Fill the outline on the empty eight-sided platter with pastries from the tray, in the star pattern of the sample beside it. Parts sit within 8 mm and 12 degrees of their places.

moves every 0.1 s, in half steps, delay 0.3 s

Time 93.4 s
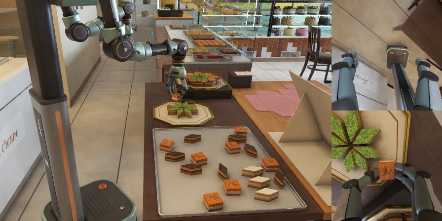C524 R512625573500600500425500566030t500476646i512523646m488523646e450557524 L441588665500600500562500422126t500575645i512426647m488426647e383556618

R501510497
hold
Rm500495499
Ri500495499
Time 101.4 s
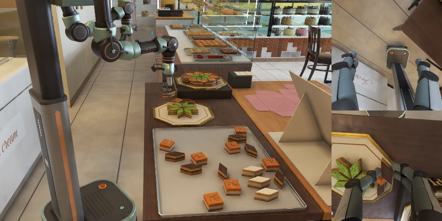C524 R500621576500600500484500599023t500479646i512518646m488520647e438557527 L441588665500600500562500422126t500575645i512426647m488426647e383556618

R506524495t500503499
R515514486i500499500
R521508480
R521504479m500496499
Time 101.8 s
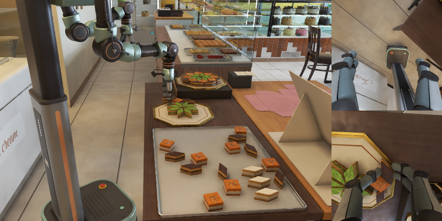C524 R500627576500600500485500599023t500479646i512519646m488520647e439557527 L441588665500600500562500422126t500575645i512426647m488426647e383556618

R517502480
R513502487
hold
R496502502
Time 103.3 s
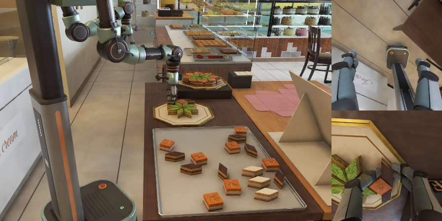C524 R505630572500600500485500599023t500479646i512518646m488521647e444558523 L441588665500600500562500422126t500575645i512426647m488426647e383556618

R502460472500504500500t500485500i500516501m500515500
R509472437500510500500t500483500i500518501m500516500
R513482402500516500500i500513500m500512499
R518488379500518500500
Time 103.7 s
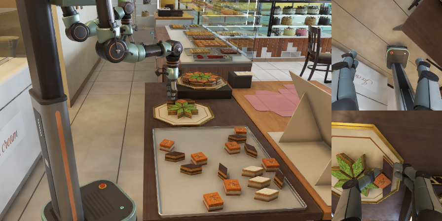C524 R505624571500600500486500599035t500473646i512524646m488526647e443558522 L441588665500600500562500422126t500575645i512426647m488426647e383556618

R519490372500516500500
R516492371500516500500m500501500
R516494371500516500500i500501500
R518496370501516502500
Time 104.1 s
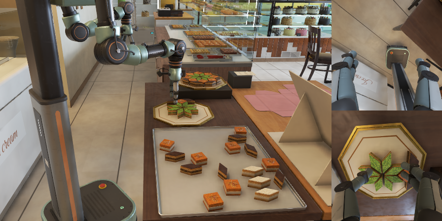C524 R508620549500600500497500600064t500459646i512539647m488540647e446556502 L441588665500600500562500422126t500575645i512426647m488426647e383556618

R519496372501516502500
R518498370500518500500
R517500369500518500500
R517502369500516500500
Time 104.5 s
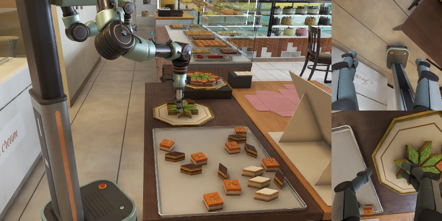C524 R512618522500600500509500600065t500458646i512540646m488541647e455541472 L441588665500600500562500422126t500575645i512426647m488426647e383556618

R517504377500516500500
R515506396500516500500
R511506428500512500500
R505502466499506498500
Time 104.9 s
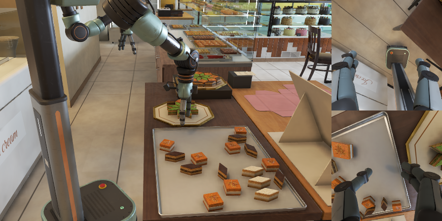C524 R515619494500600500521500598065t500458646i512540646m488541647e468514453 L441588665500600500562500422126t500575645i512426647m488426647e383556618

R500500491
hold
hold
hold
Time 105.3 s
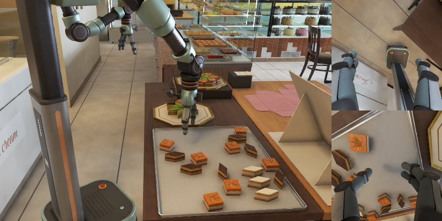C524 R517620481500600500528500596065t500458646i512540646m488541647e474502450 L441588665500600500562500422126t500575645i512426647m488426647e383556618

hold
R496500502
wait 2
R498500501
hold
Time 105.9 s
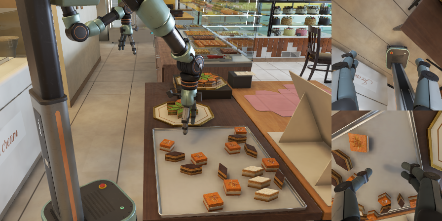C524 R517620482500600500528500596065t500458646i512540646m488541647e474502450 L441588665500600500562500422126t500575645i512426647m488426647e383556618

B500501499
B499504489
B499511472
B498517457
R494498501500500500500 B498520451
R495498503 B498517457
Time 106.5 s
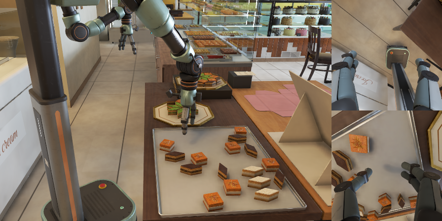C524 R516620481500600500529500596065t500458646i512540646m488541647e472502450 L442588665500600500561500421126t500575645i512426647m488426647e384556618

B499510473
hold
hold
hold
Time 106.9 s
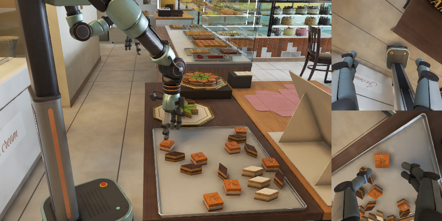C524 R501620471500600500540500592065t500458646i512540646m488541647e453502445 L450588663500600500551500414126t500575645i512426647m488426647e387556624

hold
hold
R496524502t500503500i500497500m500497500
R498552501500502500500t500512500i500488500m500488500
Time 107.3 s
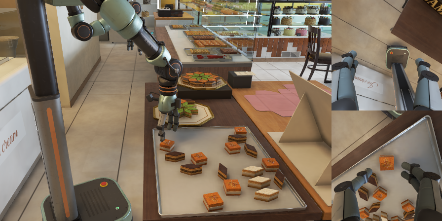C524 R498620469500600500543500590065t500458646i512540646m488541647e450502445 L453588662500600500549500413126t500575645i512426647m488426647e388556625

R498552501m500488500
R497538499t500512500i500488500m500488500
R496522502t500502500i500499500m500499500
R496510502t500505498i500497499m500496499
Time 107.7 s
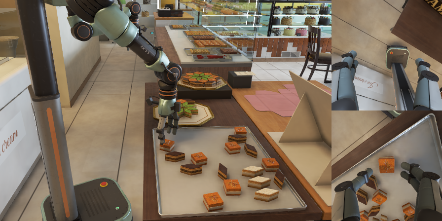C524 R498625469500600500544500590059t500462646i512537647m488537647e445512447 L452588662500600500549500413126t500575645i512426647m488426647e388556625

R498504501t500509498i500494499m500494499
Rt500512497i500491498m500491498
Rt500510498
hold
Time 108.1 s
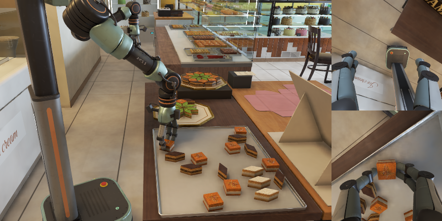C524 R498630469500600500544500590041t500471646i512529646m488529647e441520451 L452588662500600500549500413126t500575645i512426647m488426647e388556625

Rt500509498i500493499m500492499
R498498501i500493499
R500490500i500493499
R500476500
R498456501t500509497i500493498m500492498
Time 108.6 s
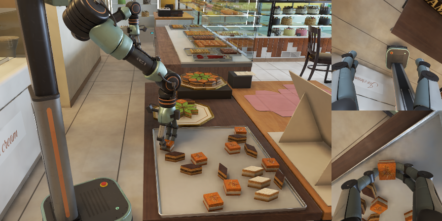C524 R498631469500600500544500590033t500475645i512526646m488525646e441520451 L452588662500600500549500413126t500575645i512426647m488426647e388556625

R497446513500494500500
R497458548500466500500
R496476585500438500500
R495486614500424500500
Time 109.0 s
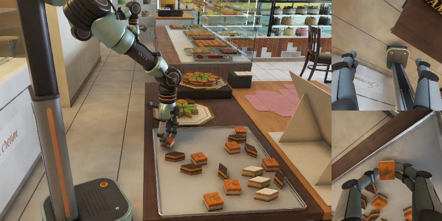C524 R498626469500600500544500590031t500476645i512524646m488524646e444513447 L452588662500600500549500413126t500575645i512426647m488426647e388556625

R495490628500420500500
R496492634500418500500
R496494636500420500500
R496496634500422500500
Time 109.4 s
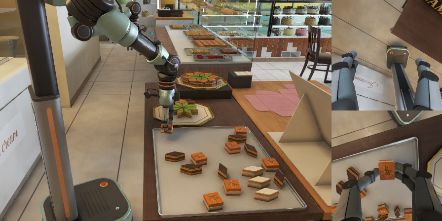C524 R497620481500600500515500599030t500477644i512524646m488523646e444515448 L452588662500600500549500413126t500575645i512426647m488426647e388556625

R494498635500420500500
R495500632500420500500
R496502634500420500500
R495504637500418500500
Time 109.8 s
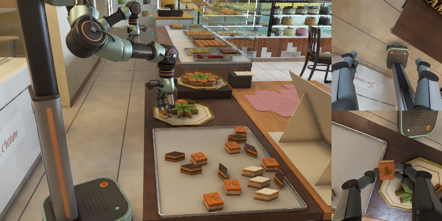C524 R497618514500600500450500587029t500477644i512523646m488523646e434541469 L452588662500600500549500413126t500575645i512426647m488426647e388556625

R494506631500420500500
R495508619502420499500
R496510594502426499500
R496506554500452500500
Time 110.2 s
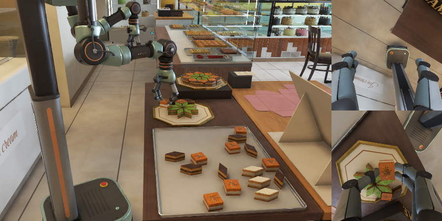C524 R497618542500600500410500544029t500477644i512523646m488523646e428556502 L452588662500600500549500413126t500575645i512426647m488426647e388556625

R496502518500480500500
hold
hold
R499500498
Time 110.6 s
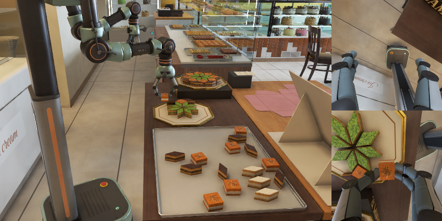C524 R496620562500600500400500496029t500477644i512523646m488523646e427558524 L452588662500600500549500413126t500575645i512426647m488426647e388556625

hold
R502500499
R501500497
hold
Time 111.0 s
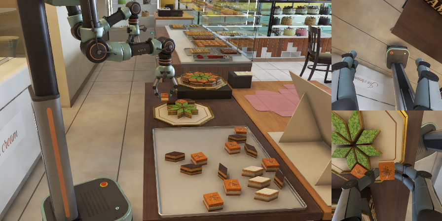C524 R496620562500600500400500495029t500477644i512523646m488523646e427558524 L452588662500600500549500413126t500575645i512426647m488426647e388556625

hold
hold
R499526498
R499548498499502498500
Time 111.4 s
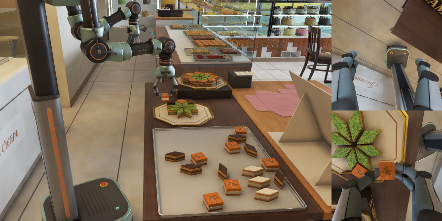C524 R497620562500600500400500495029t500477644i512523646m488523646e427558523 L452588662500600500549500413126t500575645i512426647m488426647e388556625

R501548497
R502532499
R502522499
R500514500
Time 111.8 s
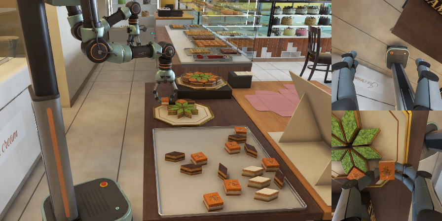C524 R497626562500600500400500495029t500477644i512523646m488523646e428558523 L452588662500600500549500413126t500575645i512426647m488426647e388556625

R500506500
hold
hold
Rt500504499i500497499m500496499
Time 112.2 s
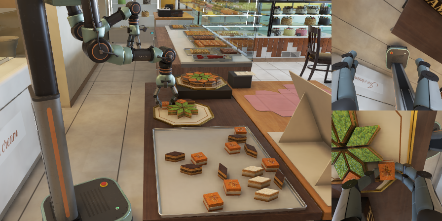C524 R497631562500600500400500496029t500477644i512523646m488523646e429558524 L452588662500600500549500413126t500575645i512426647m488426647e388556625

R500500500t500499500i500499500m500499500
R500490500t500498500i500502500m500502500
R499478498t500497500i500503500m500503500
R498462496t500497500i500504500m500504500
R498454487500504500500t500494500i500506500m500506500
R501462457501524502500
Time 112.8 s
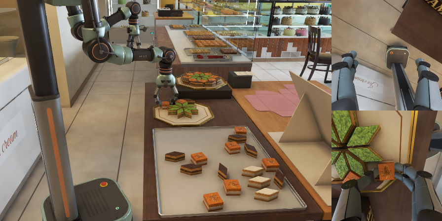C524 R497630562500600500400500495031t500475645i512524646m488524646e429558524 L452588662500600500549500413126t500575645i512426647m488426647e388556625

R504478422501546502500m500504500
R508488395500556500500t500498501i500502501
R508492382500558500500
R507492376500558500500m500501500
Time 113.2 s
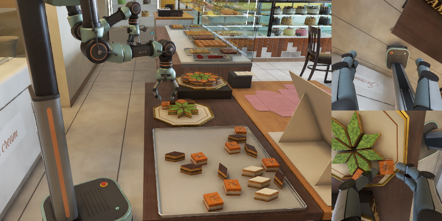C524 R497622558500600500400500503043t500469645i512530646m488530646e428558520 L452588662500600500549500413126t500575645i512426647m488426647e388556625

R505492377500558500500t500499500
R506494378500558500500
R507496380500558500500
R507496380500558500500
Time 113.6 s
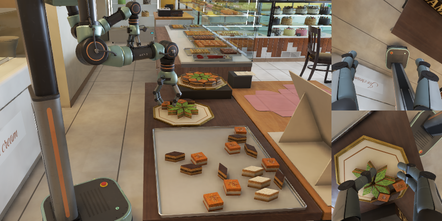C524 R499619535500600500410500543047t500467646i512532647m488531646e431554493 L452588662500600500549500413126t500575645i512426647m488426647e388556625

R507498376500560500500
R506498378500558500500
R506498378500558500500
R507500380500558500500
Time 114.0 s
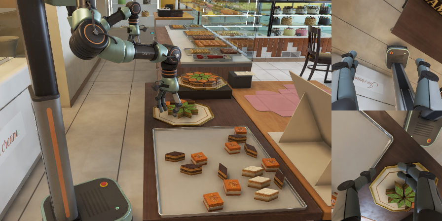C524 R500618508500600500436500577048t500467646i512532647m488532646e437537465 L452588662500600500549500413126t500575645i512426647m488426647e388556625

R508500377500558500500
R507502380500556500500
R507504380500558500500
R506506392500558500500
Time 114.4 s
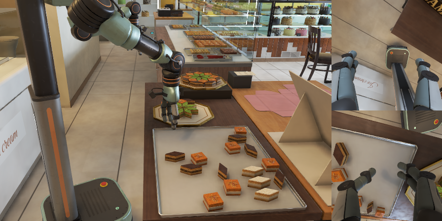C524 R501618482500600500475500597048t500467645i512532647m488532646e446514448 L452588662500600500549500413126t500575645i512426647m488426647e388556625

R504506413500554500500
R500504451500534500500
hold
hold
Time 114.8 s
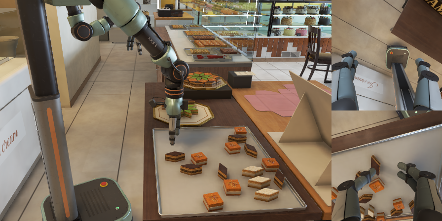C524 R503619460500600500512500599048t500467645i512532647m488532646e453500445 L452588662500600500549500413126t500575645i512426647m488426647e388556625

hold
hold
hold
hold
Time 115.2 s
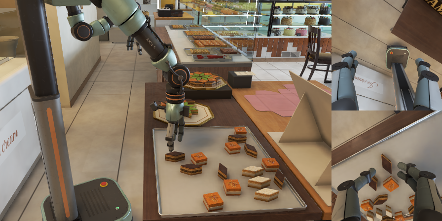C524 R503619451500600500532500595048t500467645i512532647m488532646e453500445 L452588662500600500549500413126t500575645i512426647m488426647e388556625

R496498502
hold
R498500501
hold
R499504498t500504500i500496500m500496500
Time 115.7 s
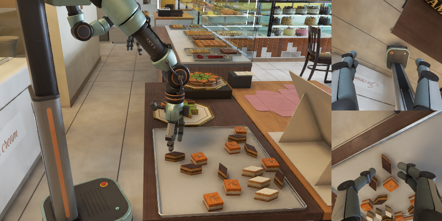C524 R503620451500600500531500595048t500467645i512532647m488532646e453499445 L452588662500600500549500413126t500575645i512426647m488426647e388556625

R499526498499502498500t500512500i500488500m500488500
R497550499t500512500i500488500
R496550502500502500500t500502500i500499500m500499500
R496536502t500505499i500496499m500496500
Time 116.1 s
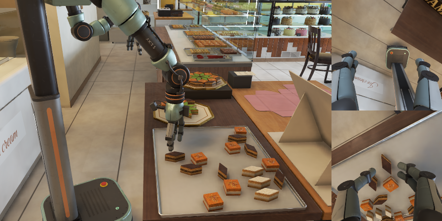C524 R503620451500600500531500595047t500467646i512531647m488531646e453500445 L452588662500600500549500413126t500575645i512426647m488426647e388556625

R498522501t500501500i500499500m500499500
R498512501t500506499i500495499m500496499
Rt500508498i500493499m500494499
R498502501t500509497i500493498m500493498
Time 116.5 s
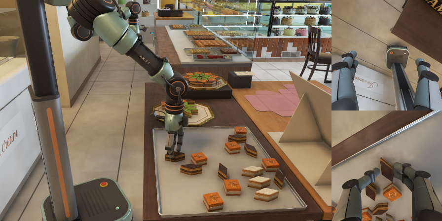C524 R503629451500600500532500595031t500476645i512523647m488524646e446515449 L452588662500600500549500413126t500575645i512426647m488426647e388556625

hold
R498498501t500507498i500496499m500491498
R500490500
R500476500
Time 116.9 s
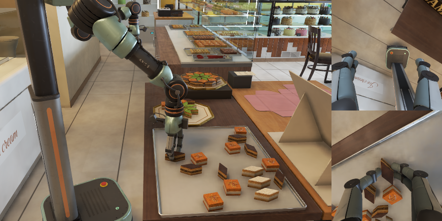C524 R503631451500600500532500595021t500481645i512516646m488521646e445517450 L452588662500600500549500413126t500575645i512426647m488426647e388556625

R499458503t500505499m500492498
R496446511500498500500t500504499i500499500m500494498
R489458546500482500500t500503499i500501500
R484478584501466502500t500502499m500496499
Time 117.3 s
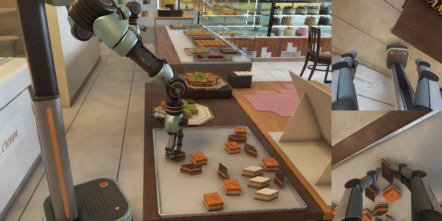C524 R503628451500600500533500595018t500482645i512514645m488521647e446514449 L452588662500600500549500413126t500575645i512426647m488426647e388556625

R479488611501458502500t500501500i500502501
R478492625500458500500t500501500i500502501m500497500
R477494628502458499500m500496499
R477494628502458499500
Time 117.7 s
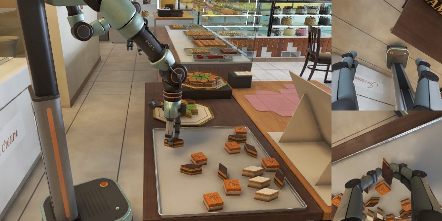C524 R501620460500600500520500598019t500481645i512514645m488521646e451502445 L452588662500600500549500413126t500575645i512426647m488426647e388556625

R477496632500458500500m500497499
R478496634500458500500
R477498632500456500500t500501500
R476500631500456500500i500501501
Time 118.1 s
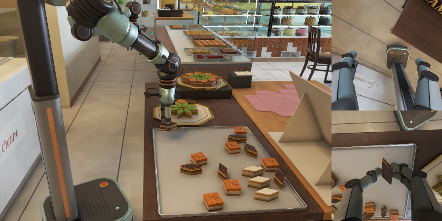C524 R497619487500600500489500599021t500480645i512516646m488520647e443516449 L452588662500600500549500413126t500575645i512426647m488426647e388556625

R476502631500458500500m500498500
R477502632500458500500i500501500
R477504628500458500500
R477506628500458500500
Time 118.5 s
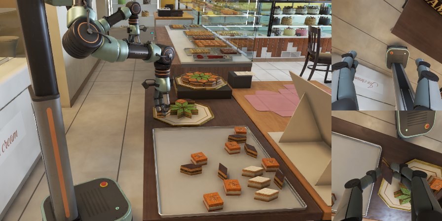C524 R493618516500600500458500591021t500480646i512516646m488521647e431542470 L452588662500600500549500413126t500575645i512426647m488426647e388556625

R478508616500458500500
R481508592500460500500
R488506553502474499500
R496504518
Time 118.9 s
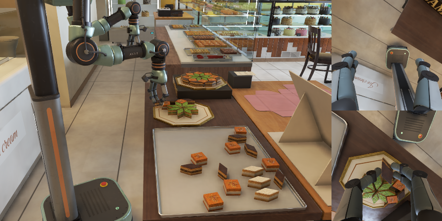C524 R489619544500600500432500573022t500480646i512517646m488521647e420556503 L452588662500600500549500413126t500575645i512426647m488426647e388556625

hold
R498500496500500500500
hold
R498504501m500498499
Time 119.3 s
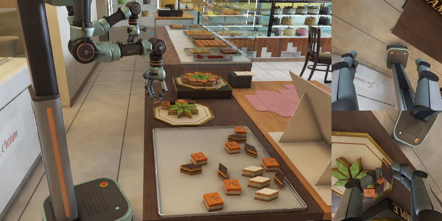C524 R486620557500600500419500559022t500480646i512517646m488521647e417557519 L452588662500600500549500413126t500575645i512426647m488426647e388556625

R499522498500498500500
R500540496500496500500
R500542496500496500500
R501532497
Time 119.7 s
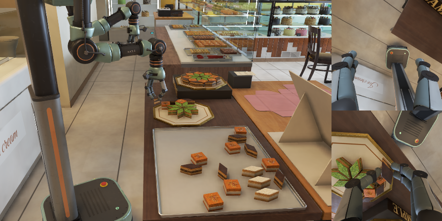C524 R486621557500600500419500559022t500480646i512517646m488521647e417557519 L452588662500600500549500413126t500575645i512426647m488426647e388556625

R512518501
R525510501
R530506501
R530504501
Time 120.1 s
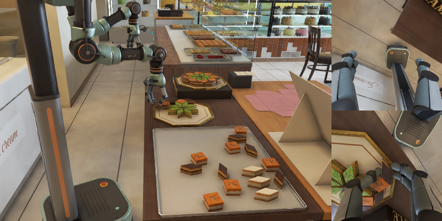C524 R487628556500600500418500557022t500480646i512517646m488521647e418557518 L452588662500600500549500413126t500575645i512426647m488426647e388556625

R521502501
R513500500
R500502500
R491502500
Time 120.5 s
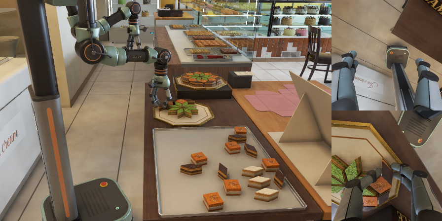C524 R492630556500600500418500557022t500480646i512517646m488521647e424558518 L452588662500600500549500413126t500575645i512426647m488426647e388556625

R490502498
Rt500501500
hold
hold
